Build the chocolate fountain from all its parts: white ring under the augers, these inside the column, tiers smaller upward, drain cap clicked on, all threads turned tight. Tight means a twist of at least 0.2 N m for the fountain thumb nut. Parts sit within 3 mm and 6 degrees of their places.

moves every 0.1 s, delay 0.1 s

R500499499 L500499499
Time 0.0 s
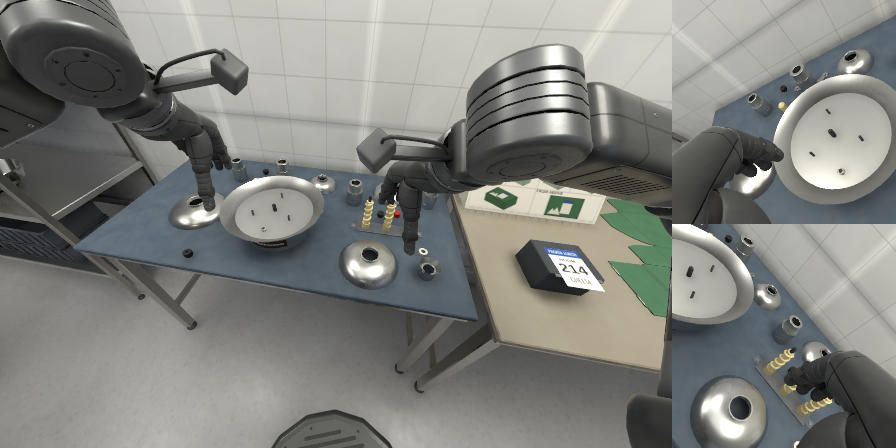C545 R527564316500600500485500599096t515488623i521606624m504606625r487607622l472604602e608535291 L452555328500600500515500401096t515512623i521394624m504394625r487393622l472396602e389533270 E491536

B503502498
B509507493
B519514486
B528522478
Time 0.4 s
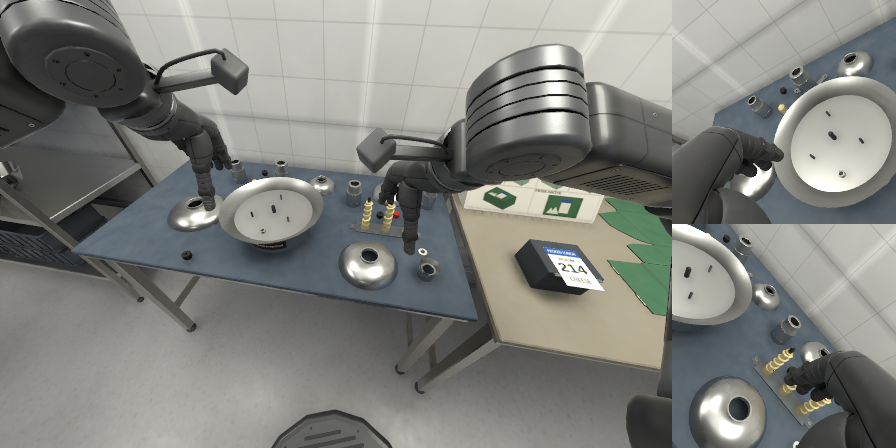C545 R527564317500600500485500599096t515488623i521606624m504606625r487607622l472604602e607535292 L452554329500600500515500401096t515512623i521394624m504394625r487393622l472396602e388533270 E491536

B537528472
B545533466
B551536462
B555539459
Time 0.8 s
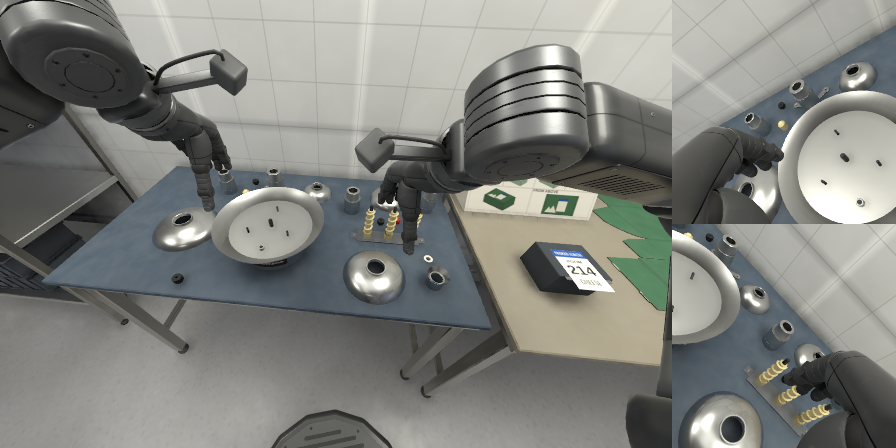C545 R527564316500600500485500599096t515488623i521606624m504606625r487607622l472604602e608535292 L452555329500600500515500401096t515512623i521394624m504394625r487393622l472396602e390534267 E491536

B556540458
B556540458
B554539458
B551538461
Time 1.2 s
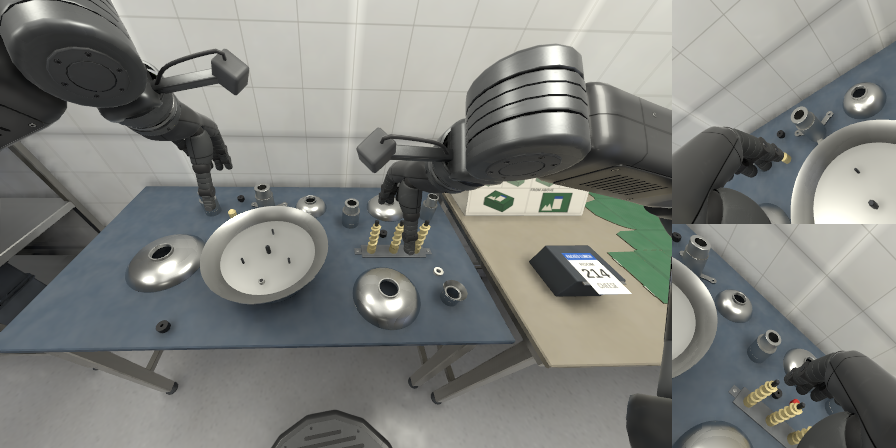C545 R527565316500600500486501599096t515488623i521606624m504606625r487607622l472604602e609535290 L452555328500600500515500401096t515512623i521394624m504394625r487393622l472396602e391533266 E491536

B546534465
B539529471
B531522476
B521516483
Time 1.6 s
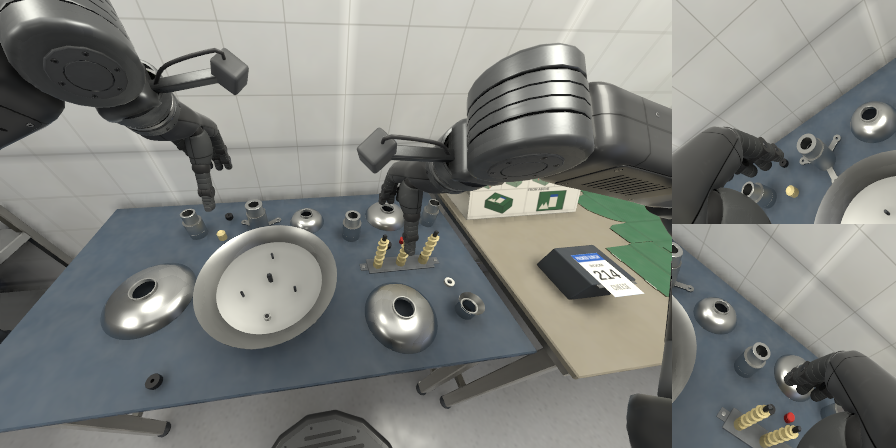C545 R527564316501600499485501599096t515488623i521606624m504606625r487607622l472604602e609535290 L452555328500600500515499401096t515512623i521394624m504394625r487393622l472396602e391533267 E491536

B511509491
hold
hold
hold
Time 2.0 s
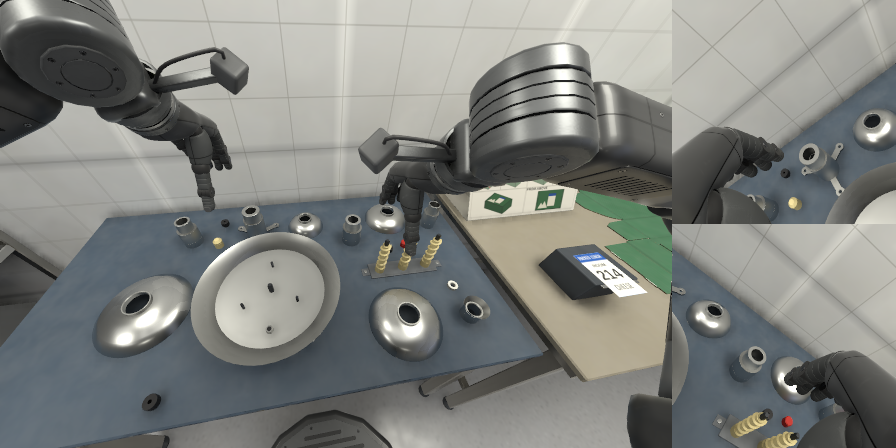C545 R527564315500600500486500599096t515488623i521606624m504606625r487607622l472604602e608535291 L452555328500600500515500401096t515512623i521394624m504394625r487393622l472396602e389533270 E491536

hold
hold
hold
hold
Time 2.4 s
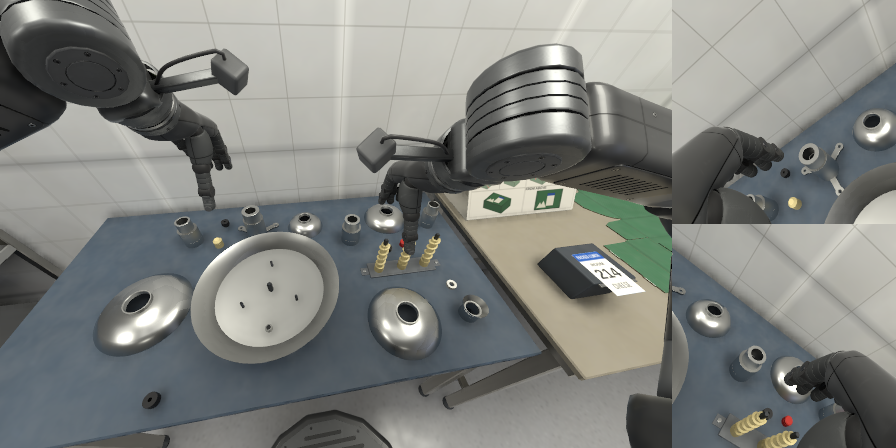C545 R527565316500600500485501599096t515488623i521606624m504606625r487607622l472604602e608535291 L452555328500600500515500401096t515512623i521394624m504394625r487393622l472396602e389533270 E491536

hold
E502500
E518503
E544507
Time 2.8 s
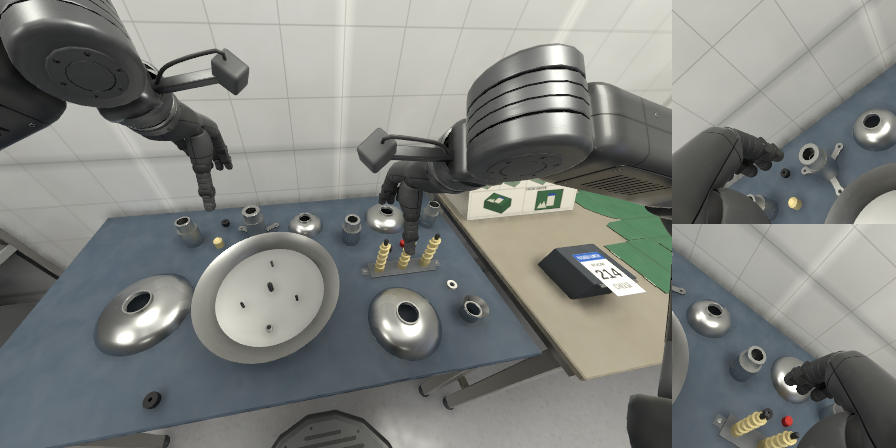C545 R527564316500600500486500599096t515488623i521606624m504606625r487607622l472604602e608535291 L452555328500600500514500401096t515512623i521394624m504394625r487393622l472396602e389533271 E491536

E568511
E574512
E557510
hold
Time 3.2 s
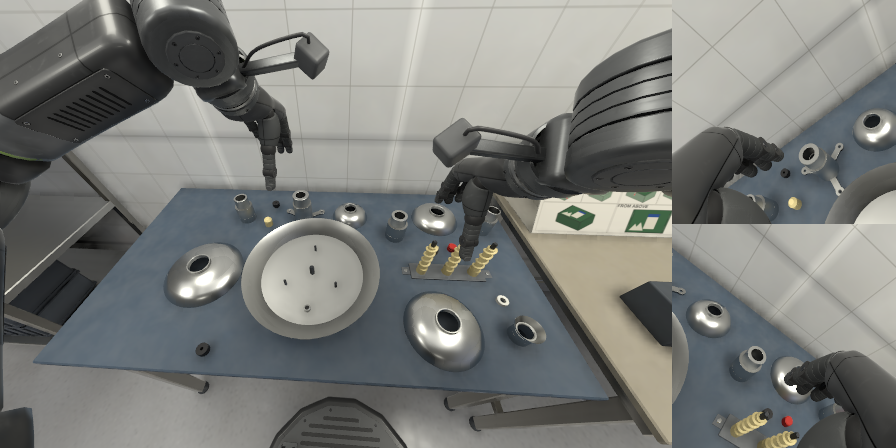C547 R548564307500600500510500599096t515488623i521606624m504606625r487607622l472604602e620534263 L479554337500600500490500401096t515512623i521394624m504394625r487393622l472396602e403532297 E506538

hold
hold
hold
hold
hold
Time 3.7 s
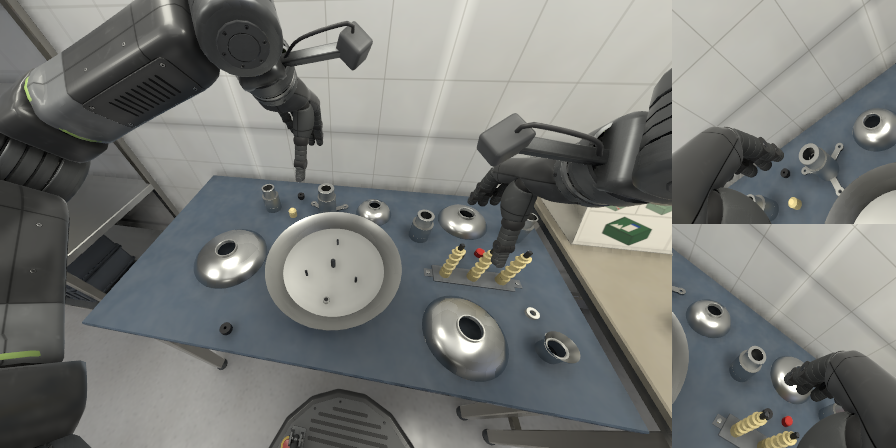C548 R554563303500600500518500598096t515488623i521606624m504606625r487607622l472604602e623534254 L487554339500600500482500402096t515512623i521394624m504394625r487393622l472396602e409532304 E510539

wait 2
Ri501500500m501500500r500484501l500495502
Ri502500500r500456492l502471507
Ri502500500m502500500r502438465l506442491
Rr503453448l507442463
Rr502479458l505468455
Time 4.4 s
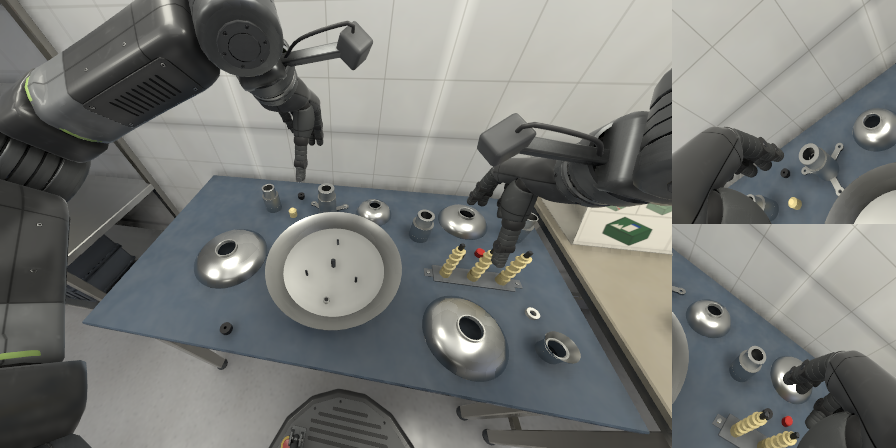C548 R554563303500600500518500598096t515488623i523605624m505606625r488561612l474572608e623534254 L487554339500600500482500402096t515512623i521394624m504394625r487393622l472396602e409532304 E510539

Rl501493470
Rl500500490
Rr500500498l501500498
Rr500500498l501500498
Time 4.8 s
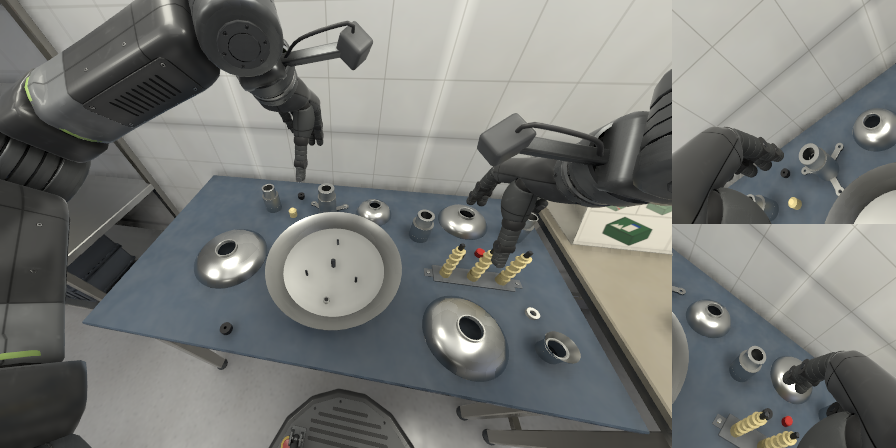C548 R554563303500600500518500598096t515488623i523606624m506606625r490540570l479538564e623534254 L487554339500600500482500402096t515512623i521394624m504394625r487393622l472396602e409532304 E510539

Rr500500498 Li501500500m501500500r500516501l500505502
Rr500500498l500500498 Li502500500r500544493l502529507
Rl500500498 Li502500500m502500500r502562465l506558491
Lr503548448l507558463
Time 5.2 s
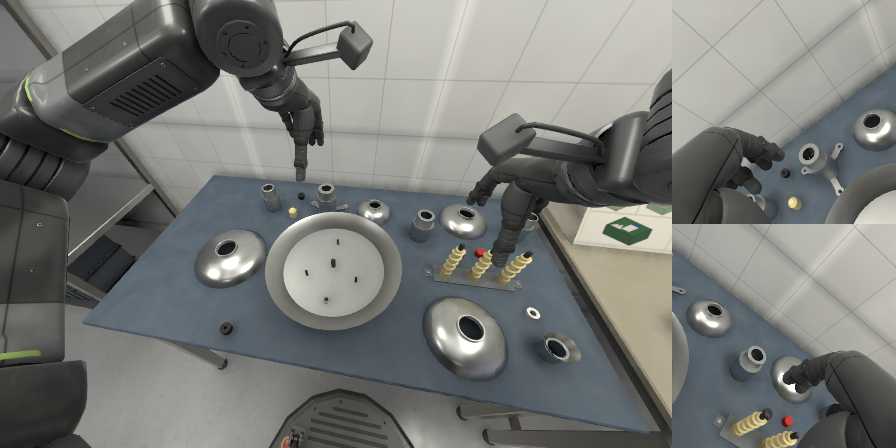C548 R554563303500600500518500598096t515488623i523606624m506606625r490540567l479539561e623534254 L487554339500600500482500402096t515512623i522395624m505394625r487426619l473415608e409532304 E510539

Rr500501499 Lr502519457l505532455
Rl500500499 Lr501503481l501507467
hold
Rt500502500i500495501m500498500 Lr500500498
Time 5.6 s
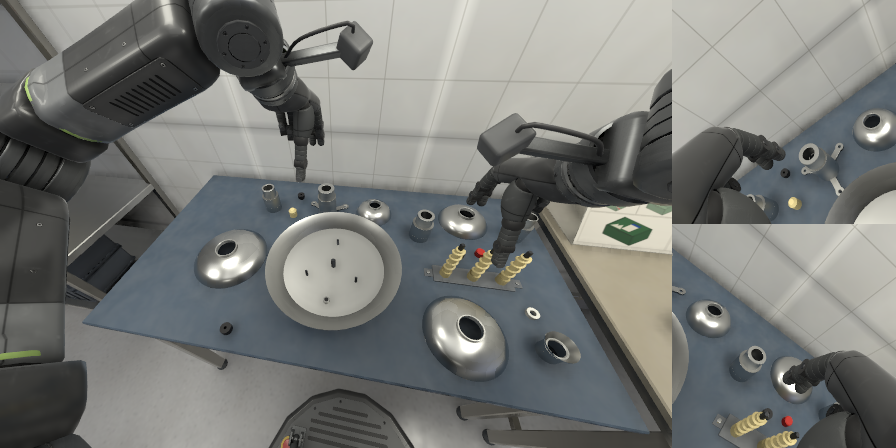C548 R554563303500600500518500598096t515488623i523606624m506606625r490540566l479539560e623534254 L487554339500600500482500402096t515512623i523394624m506394625r490460570l478461563e409532304 E510539

R503495499500498500500t500507501i500490501m500493500 Lr500500496l500500498
R507492499500495500500t500512501i501486501m500488500 Lr500500498
R514499498500491500500t500514501i501488500m500488500 Lr500500498
R521513497500486500500t500511500i500489500m500488500 L500499499
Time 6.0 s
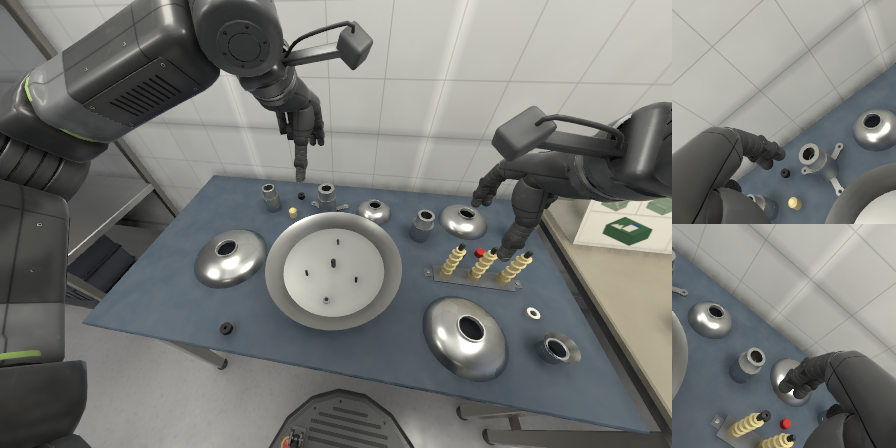C548 R556562303500600500513500599083t515497624i524593626m506597625r490540566l479539560e624534252 L487554339500600500482500402096t515512623i523394624m506394625r490460567l478461560e409532304 E510539

R532529496500480500500t500509500i500489500m500488500
R540539495500475500500t500511500i500488500m500488500
R545545494500472500500t500513500i500489500m500488500
R546548495501470500500t500511500i500495500m500488500
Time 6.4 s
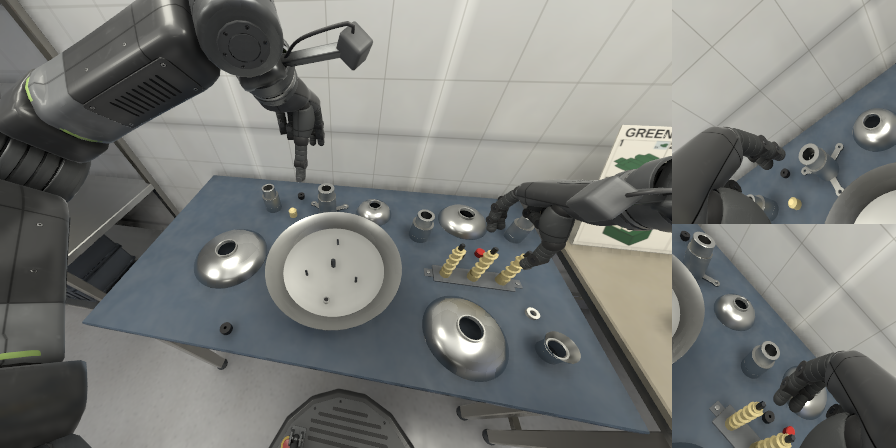C548 R569574302500600499485501599055t515511624i524578626m506582625r490540566l479539560e633545236 L487554339500600500482500402096t515512623i523394624m506394625r490460567l478461560e409532304 E510539

R545547495501470500500t500509500i500495500m500495500
R546547496501470500500t500502500m500496500
R546547496501470500500t500503500
R546548496501470500500t500504499i500497499m500496499
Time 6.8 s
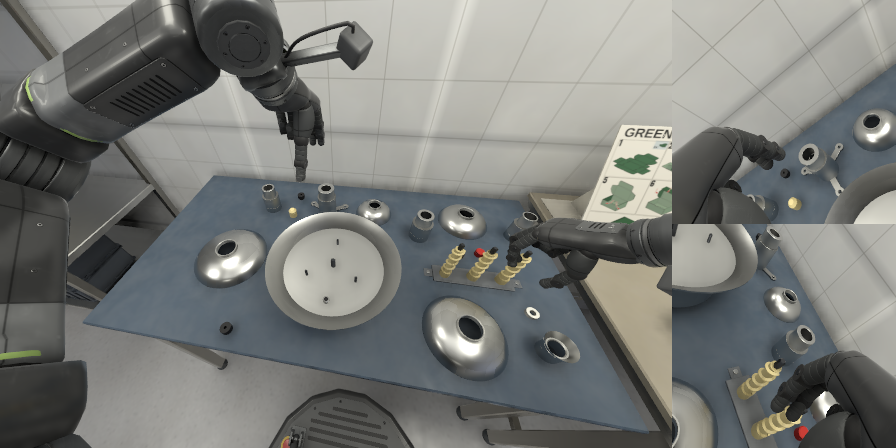C548 R588594300500600499446501584038t515520624i524572626m506573625r490540566l479539560e636553213 L487554339500600500482500402096t515512623i523394624m506394625r490460567l478461560e409532305 E510539

R545549495501470500500t500501500i500500499m500499500
R542549496501472499500i500501500
R536550496501475499500t500499500
R528548497501480499500i500500501
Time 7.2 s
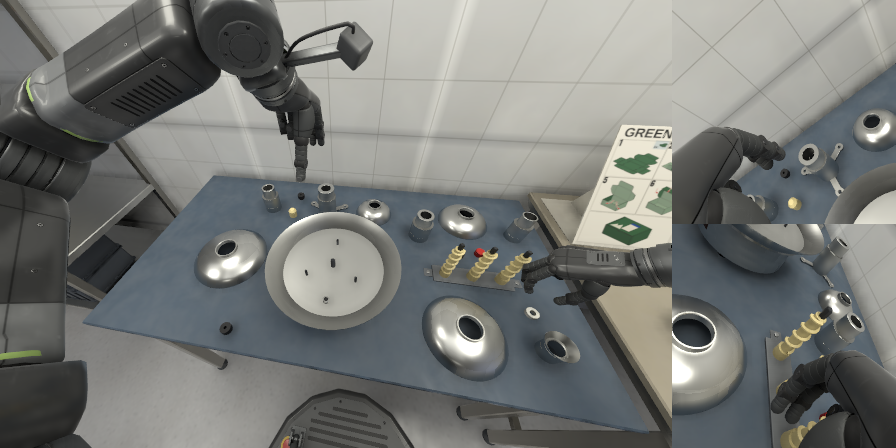C548 R606614299499600499418500558036t515521624i524572625m506572625r490540566l479539560e636555211 L487554339500600500482500402096t515512623i523394624m506394625r490460567l478461560e408532304 E510539

R519542497501486499500e500506517
R509530498500492499500e499506513
R504516500e499504507
R500506499e499503503
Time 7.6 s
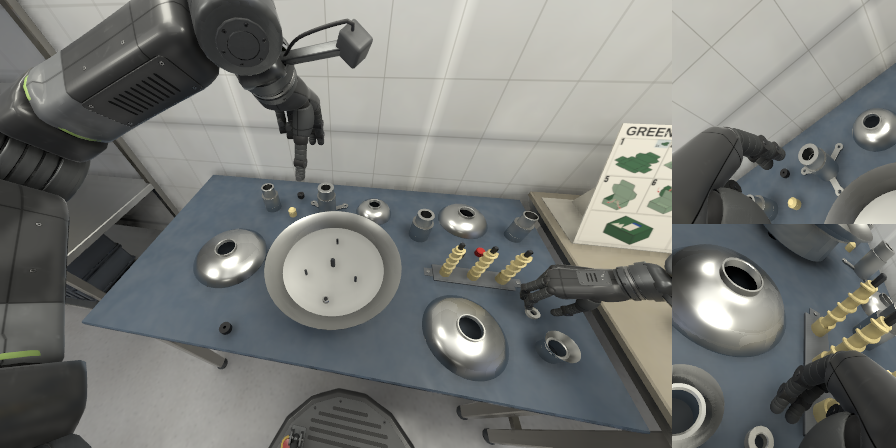C548 R613630298499600500410500543035t515522624i524572626m506572625r490540566l479539560e636558217 L487554339500600500482500402096t515512623i523394624m506394625r490460567l478461560e408532304 E510539

Re500500501
hold
hold
hold
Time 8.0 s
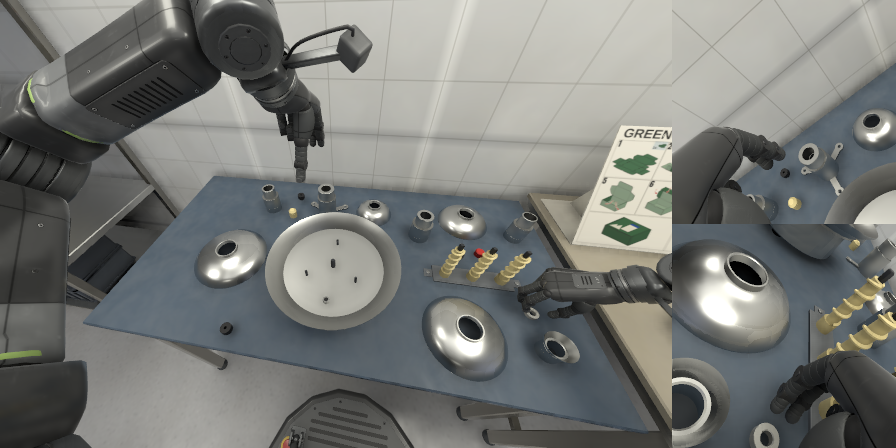C548 R613631298500600499410500543035t515522624i524572626m506572625r490540566l479539560e636559218 L487554339500600500482500402096t515512623i523394624m506394625r490460567l478461560e408532304 E510539

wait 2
R498497499
hold
R499497499
hold
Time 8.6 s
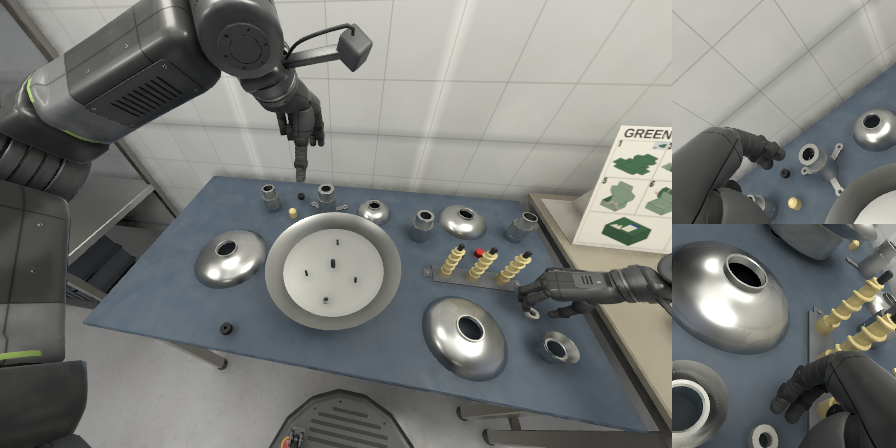C548 R613630298500600500410500543035t515522624i524572626m506572625r490540566l479539560e636559218 L487554339500600500482500402096t515512623i523394624m506394625r490460567l478461560e408532304 E510539

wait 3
R499501499
R498503499501499500500
R498504498
R499503499
